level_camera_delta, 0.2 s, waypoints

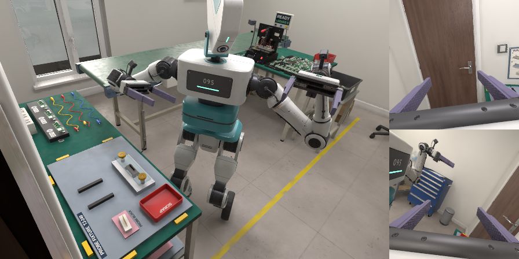R -94 438 799, 83 7 -55, -51 -31 -80, 128. L 359 311 612, -51 7 -86, -86 -2 51, 128. Base. Camera 716, 4 58 82, 100 -7 0

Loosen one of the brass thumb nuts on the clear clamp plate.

R500500500500500500500 L499500500 B510500538
